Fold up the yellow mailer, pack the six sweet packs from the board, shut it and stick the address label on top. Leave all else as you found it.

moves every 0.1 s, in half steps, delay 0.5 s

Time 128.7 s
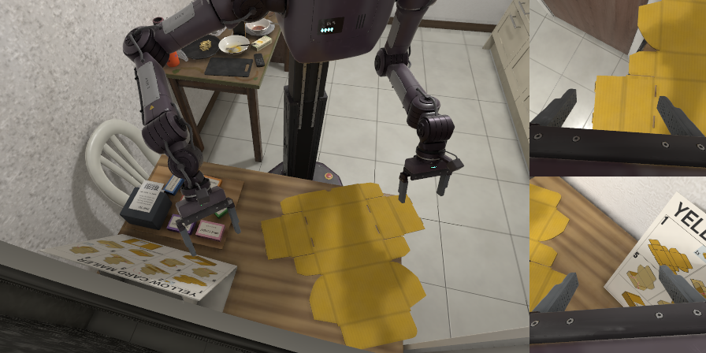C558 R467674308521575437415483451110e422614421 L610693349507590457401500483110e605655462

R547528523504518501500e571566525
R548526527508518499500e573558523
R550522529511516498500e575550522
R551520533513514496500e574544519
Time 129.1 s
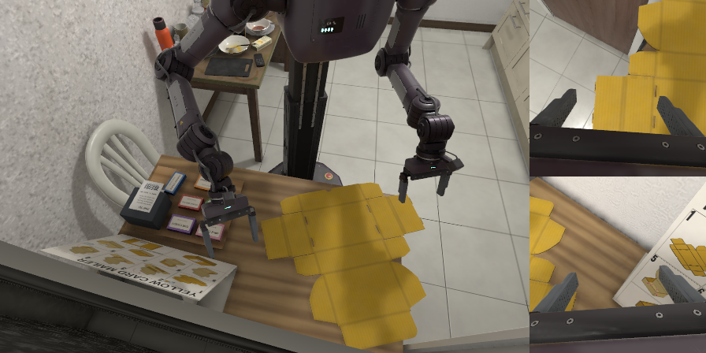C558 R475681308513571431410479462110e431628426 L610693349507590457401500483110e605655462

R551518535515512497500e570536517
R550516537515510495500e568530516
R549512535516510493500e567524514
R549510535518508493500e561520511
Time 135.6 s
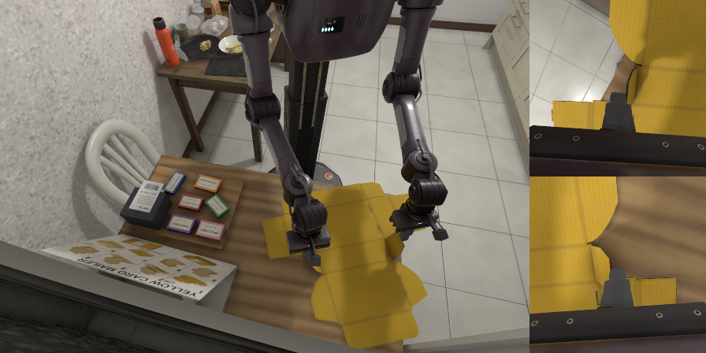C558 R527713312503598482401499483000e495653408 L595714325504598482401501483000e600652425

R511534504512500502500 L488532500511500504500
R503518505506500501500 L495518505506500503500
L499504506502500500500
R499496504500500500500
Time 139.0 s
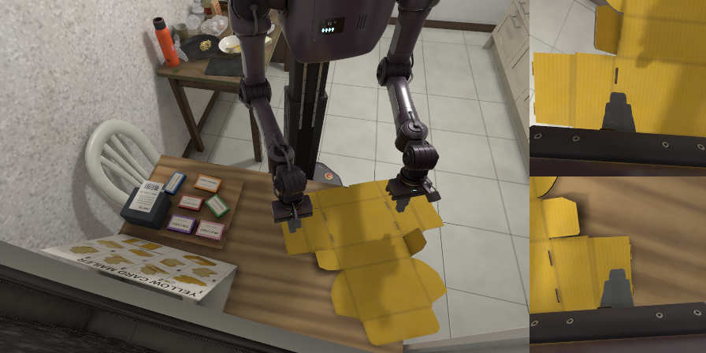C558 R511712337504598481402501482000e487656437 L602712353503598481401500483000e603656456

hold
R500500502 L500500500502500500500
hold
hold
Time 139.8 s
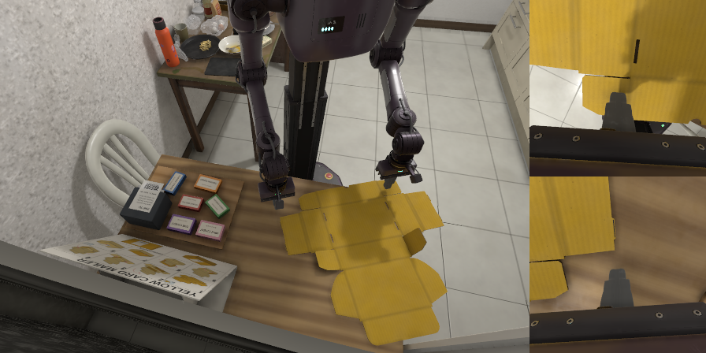C558 R503723359502600493402500482000e485653451 L601723377501600493401500483000e601654470

L499498504
hold
hold
R534482490496500499540
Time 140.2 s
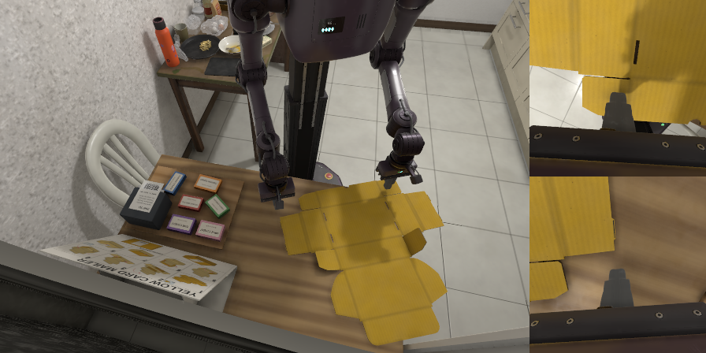C558 R503723360502600493402500482000e485653451 L601723377501600493401500483000e601654470

R569466476492500499540
R583466470492500499540
R584474470492500499540
R588486473496500499540
R588500475500500500540
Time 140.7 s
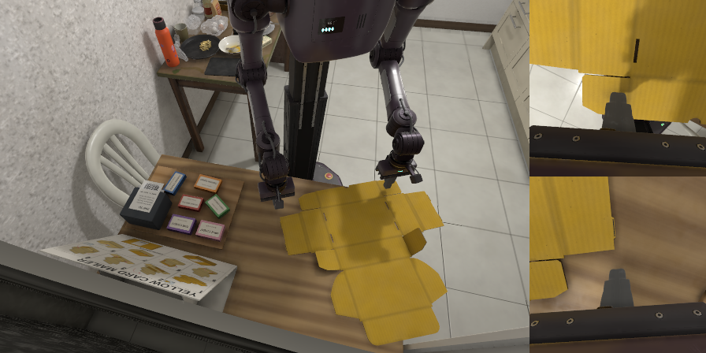C558 R503723360502600493402500482000e485653451 L601723377501600493401500483000e601654470

R588506475502500500540
R588510475502500500540
R588510475502500498533
R581512476502500498500
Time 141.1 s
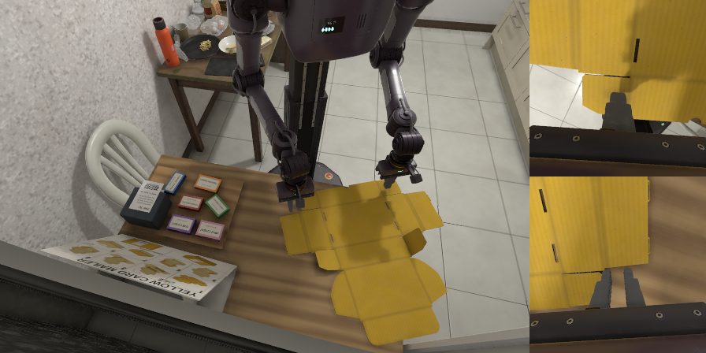C558 R520717354502599488402500483023e482655443 L601723377501600493401500483000e601654470

R560520484
R532528493
R513530498
R504528501
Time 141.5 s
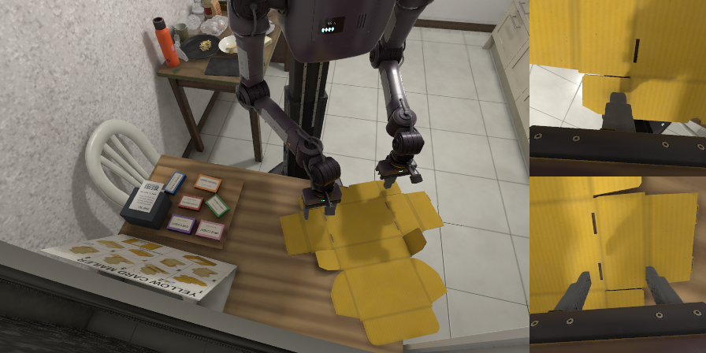C558 R542718347501599489401499483088e490656425 L601723377501600493401500483000e601654471

R502524500
R498518500500500500500
R482508499
R466508496
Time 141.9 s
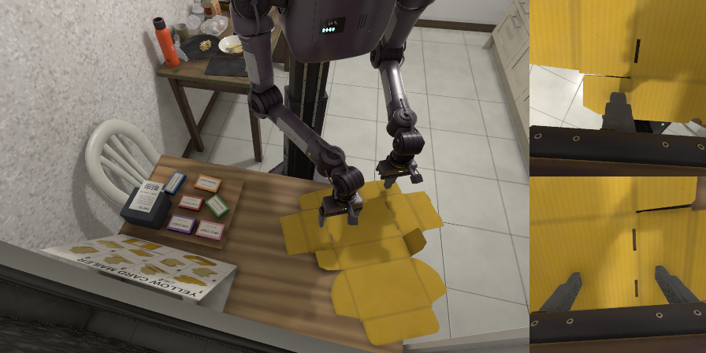C558 R553723344502599490401500483100e496655420 L601723377501600493401500483000e601654471

R454510494
R450510495
R450510497
R450510495
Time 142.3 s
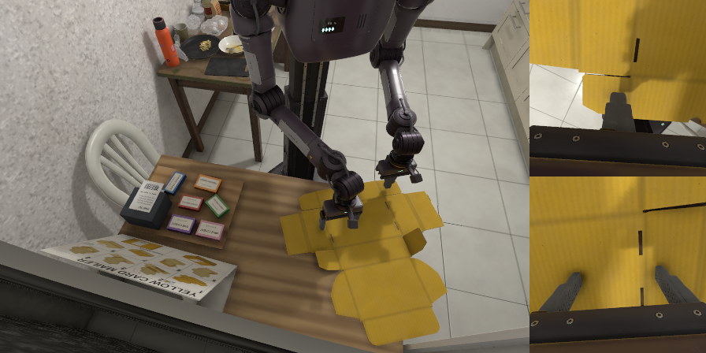C558 R554727343502599490401500483100e497655418 L601723378501600493401500483000e601654471

R450510497
R456510498
R467514500
R482518501
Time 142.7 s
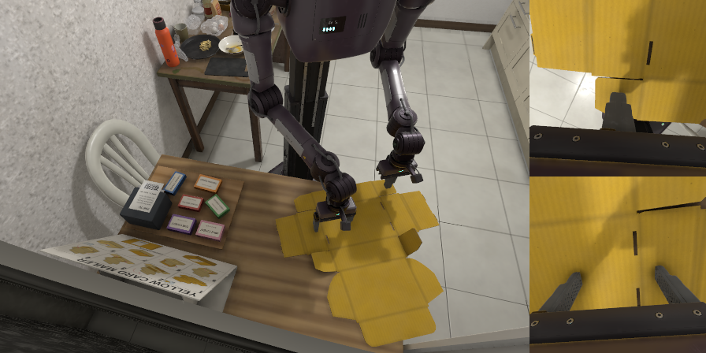C558 R547727342502599490402500483100e495656420 L602723378501600493401500483000e601654471

hold
hold
hold
R475518502502502500500
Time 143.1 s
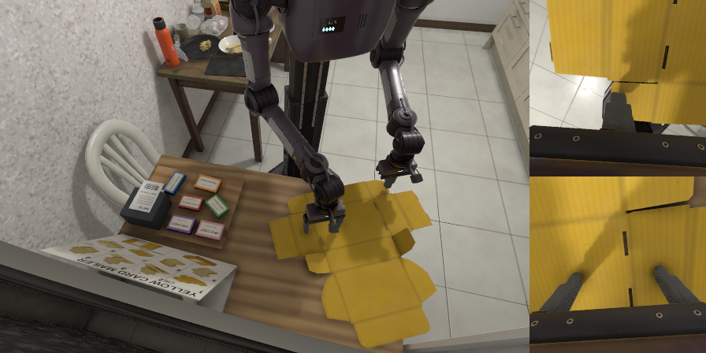C558 R538727340502599490401500483099e492656423 L601723378501600493401500483000e601654470

R463518502500504500500
R459518503500506500500
R459518503502506500500
R469518505
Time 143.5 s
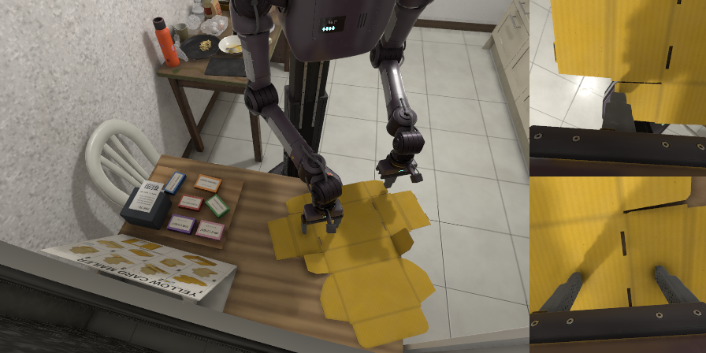C558 R538727340502599490401500483099e492656423 L602723378501600493401500483000e601654470

R479518506
hold
hold
R489518506 L498512502500498500500
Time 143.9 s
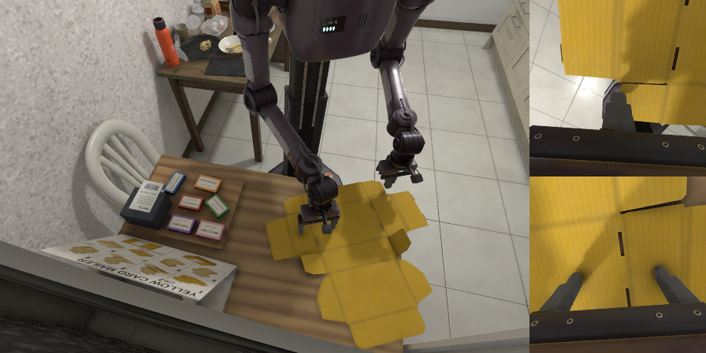C558 R534727340502599489401500486099e491656424 L602723378501600493401500483000e601654470

R491520505 L498524502502496500500
R495520503 L496524501502496498500
R497522504 L492518499
L490506498502498500500
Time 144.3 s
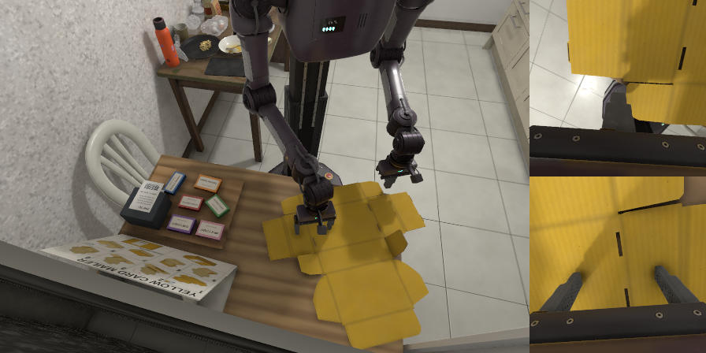C558 R532727339502599489401500486099e491656424 L602723378501600493401500483000e601654470

R497522504 L488494498
L488486498
L486480498
L484474497498502502500
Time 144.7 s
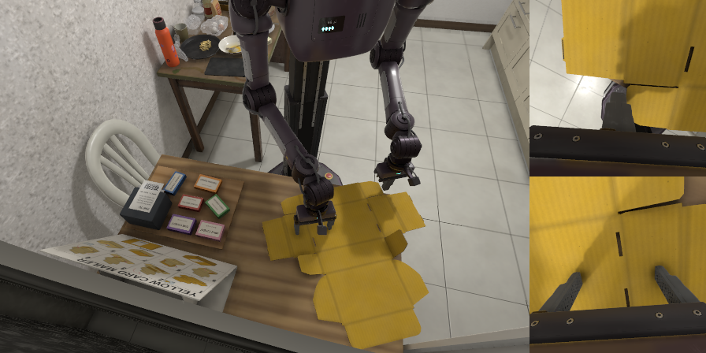C558 R532727339502599490401500486099e491656424 L601728378502600494402501481000e601654469

L481470495496502501500
L475466493494502501500
L467462492492500501500
L455462490488500500500
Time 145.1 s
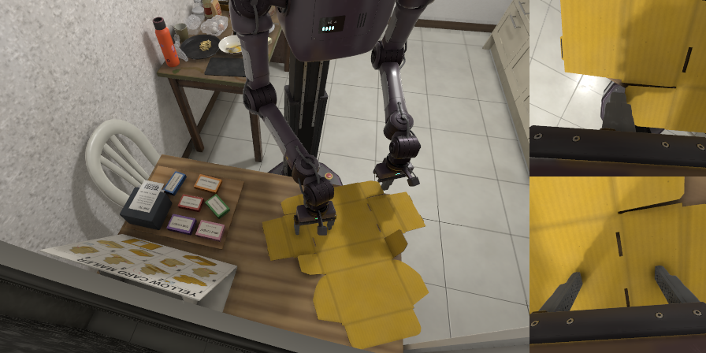C558 R532727339501600490401500486099e491656424 L600726378502600495402501480000e602654469

L446468486486502500500
L436482485484502499500
L431498486486500500500
L435514487494500501500
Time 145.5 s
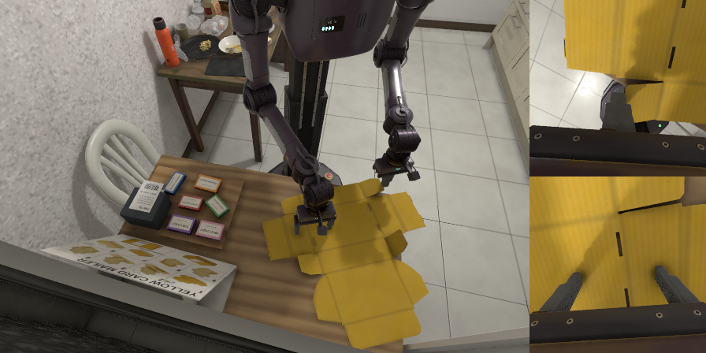C558 R532727339501600490401500486099e491656424 L598719377503600492402501480000e604654470

L443528488502500502500
L453538490509500504500
L465544494516502503500
L478542496518502503500
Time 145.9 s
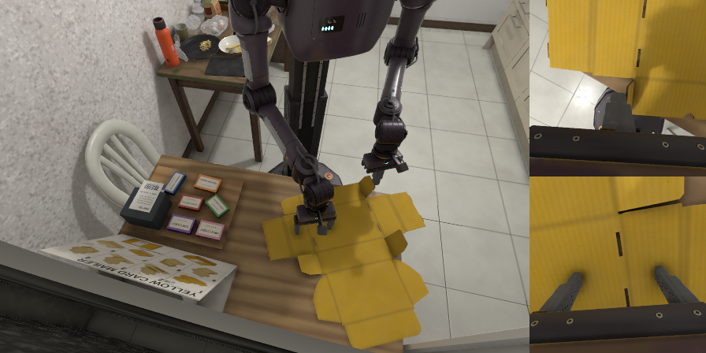C558 R532727339501600490401500486099e491656423 L586713375505598482402501480000e613653470

L488536498513500504500
L496522499
L500508500502500500500
hold
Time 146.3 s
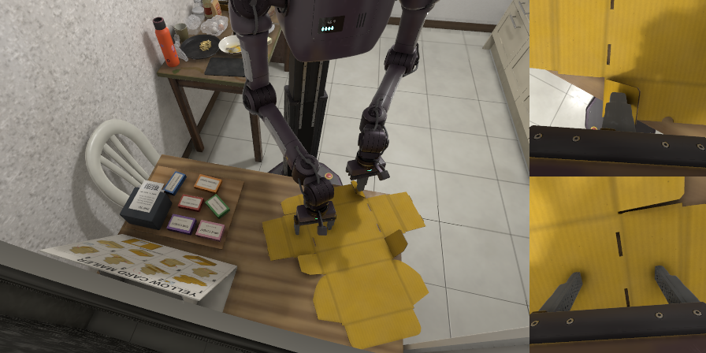C558 R532727339501600490401500486099e491656423 L574721373503599487402501480000e610655460

hold
hold
hold
hold
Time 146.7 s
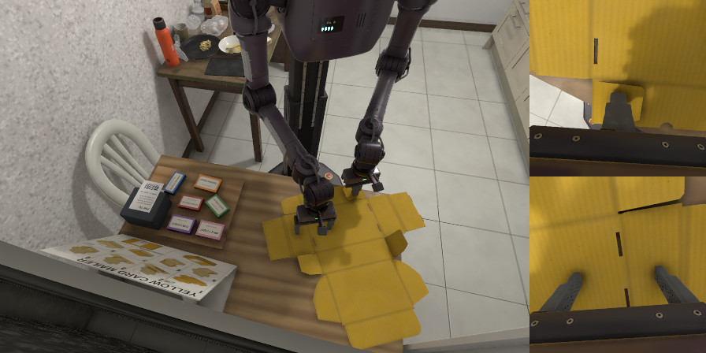C558 R532727339501600490401500486099e491656423 L572726372502600493402500480000e604656458

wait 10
L504496499
L518462499490500498500
L533428498481500495500
L544418492479500494500
L554426479480500497500
L571456454
L585488432500500500500
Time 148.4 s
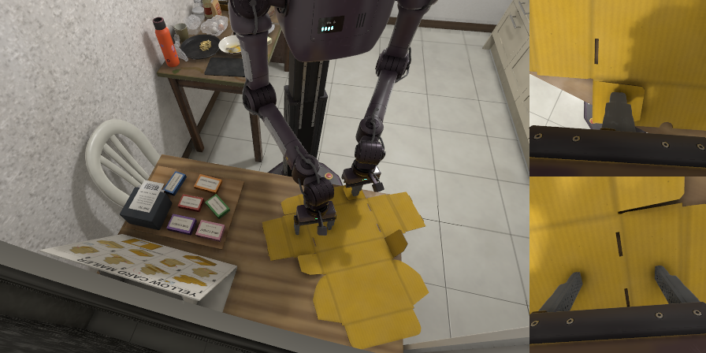C558 R532727339501600490401500486099e491656423 L573725372502600492402500480000e604656458

L583506419506500501500
L575514412506500501500
L556520404506500499500
L536524401508500499500
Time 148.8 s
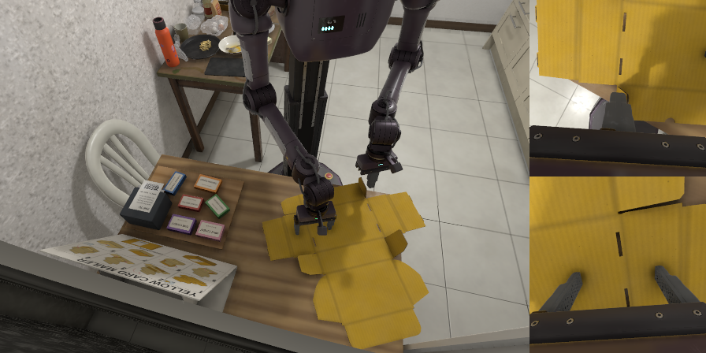C558 R532727339501600490401500486099e491656423 L584708369505597477402500481000e616654464

L522524398510500502500
L509520404508500501500
L484504432500500500500
L459490466492498499500
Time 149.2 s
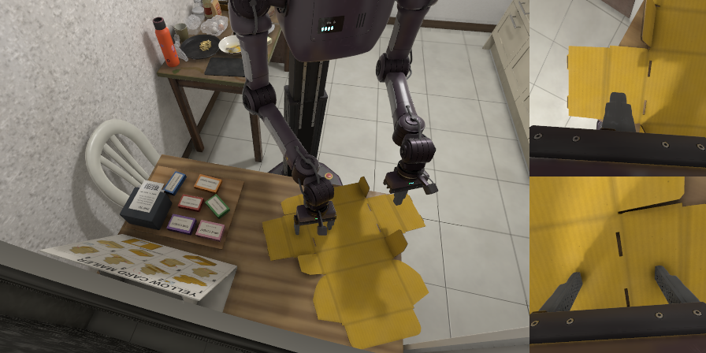C558 R532727339501600490401500486099e491656423 L601710351504598481402500480000e604656454

L444488484489498496500
L439498487489500496500
L439514487494500499500
L445528488502500500500
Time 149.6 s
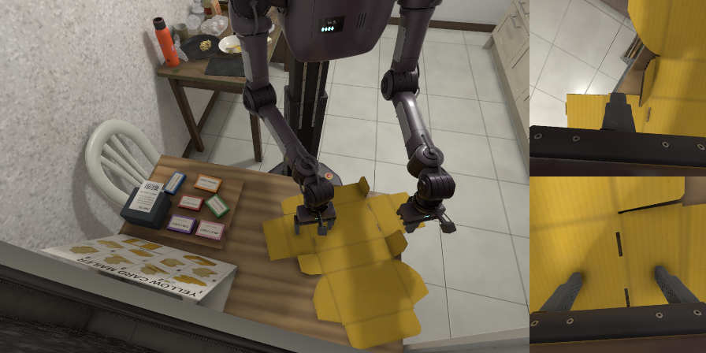C558 R532727339501600491401500486099e491656424 L604715329503599487402500481000e601653426

L457538490510500502500
L467544492515500505500
L479544494515500505500
L488536498514500502500
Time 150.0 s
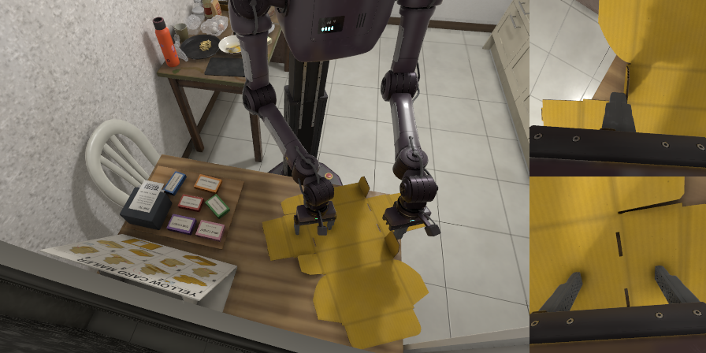C558 R532727339501600490401500486099e491656424 L592714326505598480402501480000e601653426

L496520499
hold
hold
hold
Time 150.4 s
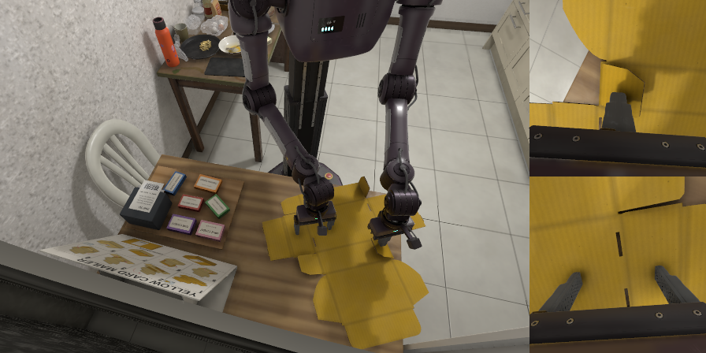C558 R532727339501600491401500486099e491656424 L583722324503599488402500480000e596650419

hold
hold
hold
hold
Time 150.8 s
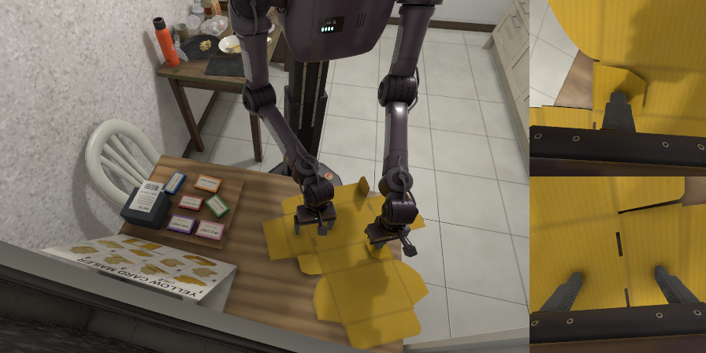C558 R532727339501600490401500486099e491656424 L582726324502600493402501480000e594647414

hold
hold
hold
hold
L502502500
L502504498
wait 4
L502504498500500500500
hold
hold
L504498499498500500500
L504468501492500499500
L503436505487500496500
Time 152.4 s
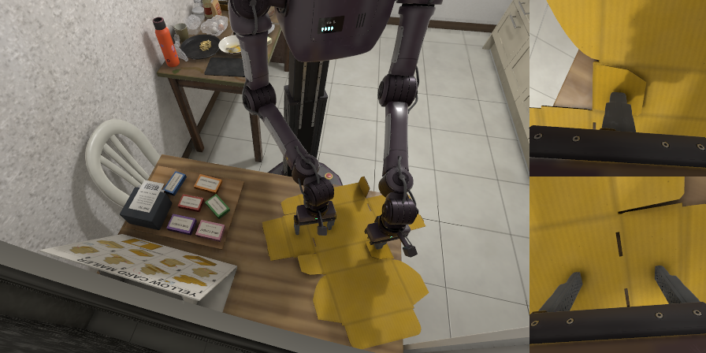C558 R532727339501600490401500486099e491656423 L582726324502600493402500480000e594647413

L502420513483500495500
L498424522482500497540
L490456543490500498540
R499516504 L485488564498500500540
R499492504 L480510576500500500540
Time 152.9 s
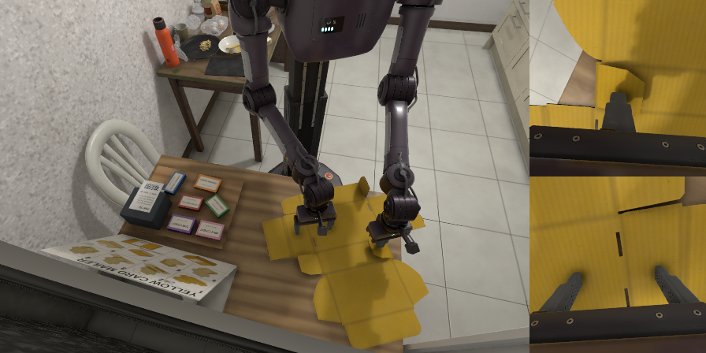C558 R532727339501600491401500486099e491656424 L583719324503599488402501480000e596649419

R496466501 L481520574500500500540
R480450486498498500500 L486532558506500501540
R460456475498496500460 L490544543512500502540
R442474461500496500460 L493552527514500502539
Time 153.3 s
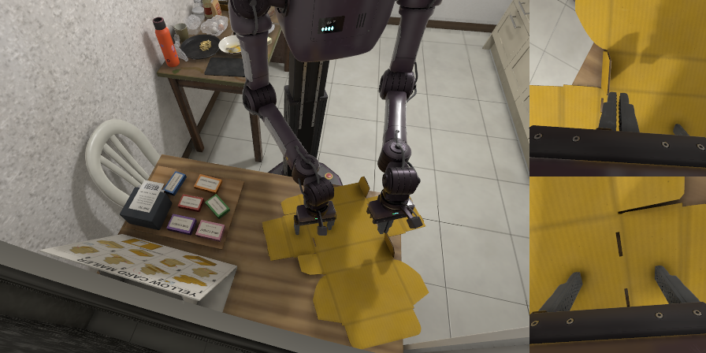C558 R532727339501600491401500486099e491656424 L581709334504598480402500480018e600654432

R434486450500494500460 L495554515512500502500
R437492442500494500500 L499544506508500501500
R445496442500494500460 L499532504
R467504443502496500460 L501524504
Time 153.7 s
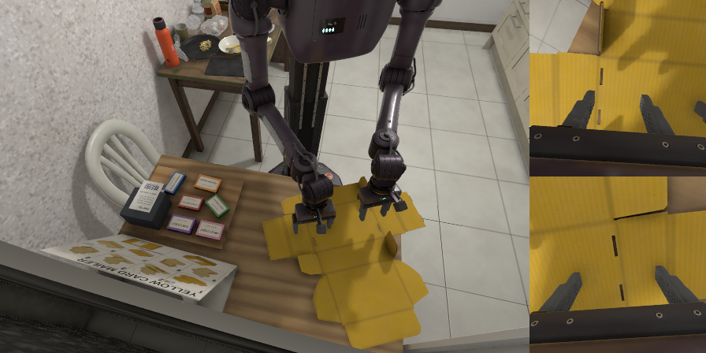C558 R528719336502599490401500485100e490656424 L578716346504599484402500480075e602656441

R488510443502498502460 L501520504
R502514443504500503460 L502518502
R506518446504500501462 L502522502
R504512466 L502524502
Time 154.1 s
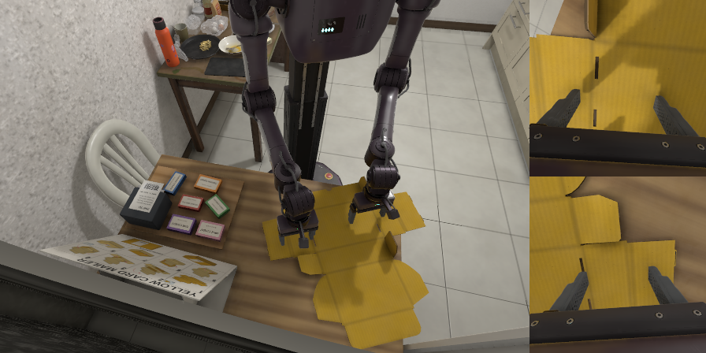C558 R516718326502600491402500481074e491656420 L577725348503599490402501480100e598656440

R502504488
hold
hold
hold
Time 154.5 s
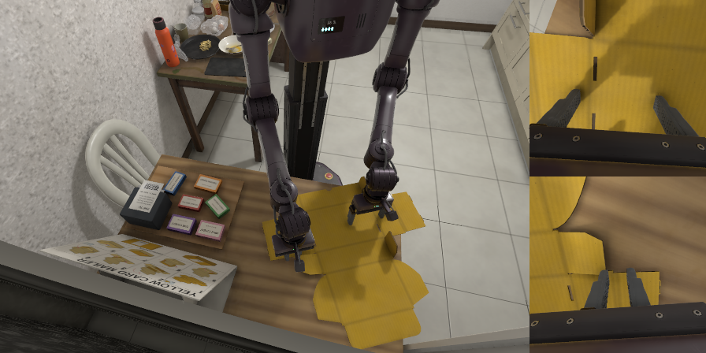C558 R514721312502600494402500480009e494651402 L577728348502599489402500480100e597655439

hold
R500502498
R501504496
R501502496
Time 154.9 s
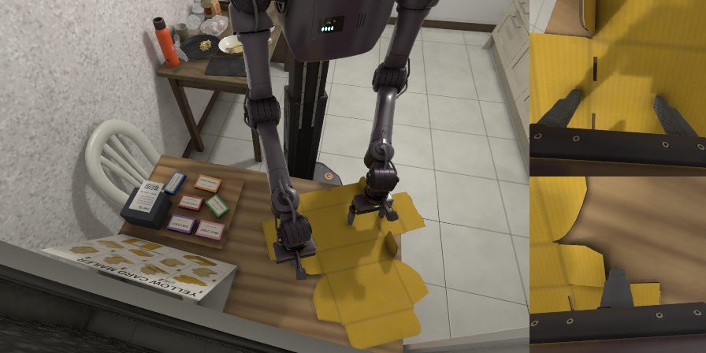C558 R514721310502600493402500480000e494650400 L577728348502599490402500480100e597656439

hold
hold
R502512498502500500500
R504524501
R508520499502500500500
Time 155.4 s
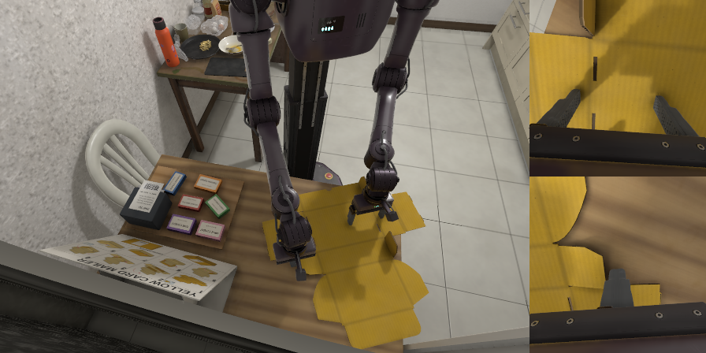C558 R514722310502600493402500480000e494650400 L577728348502599490402500480100e597656439

R512508502
R514494502
R513486504498500500500
R514476502496500499500
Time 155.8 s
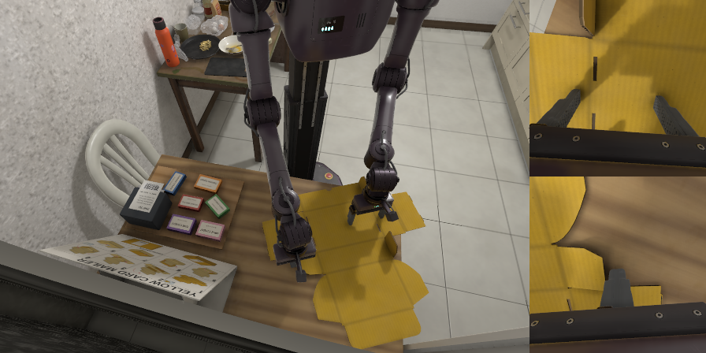C558 R514724310502600494402500480000e495650399 L577728348502599490402500480100e597656439

R518472503496500499500
R524468504494500499500
R532466506492500499500
R541470507488500498500
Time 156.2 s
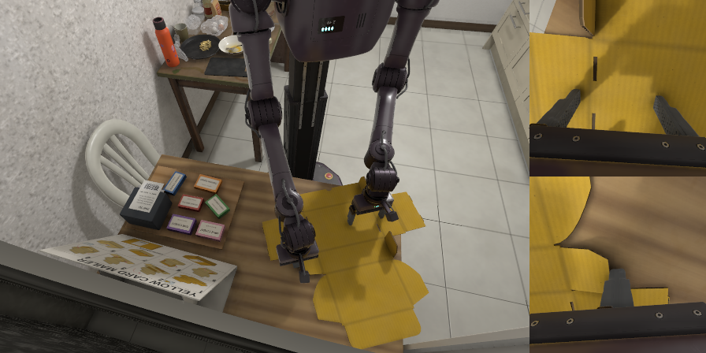C558 R516724310501600495402500480000e495649398 L577728348502600490402500480100e597656439

R549478509487500496500
R555492512489500496500
R557504512492500499500
R555518510498500500500
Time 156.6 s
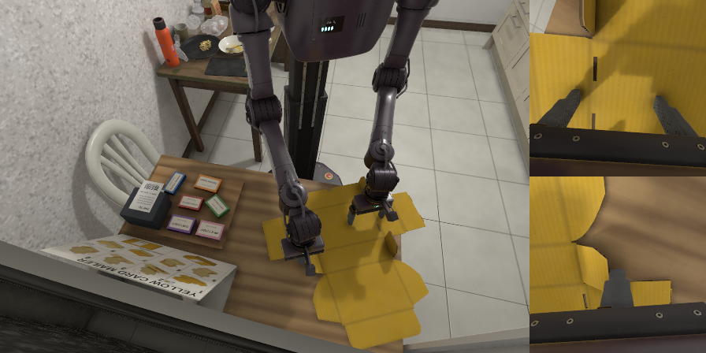C558 R520717311502600490402500480000e495651402 L577728348502600490402500480100e597656439

R549530509504500501500
R539540507512500502500
R530544505516500503500
R518540503514500502500
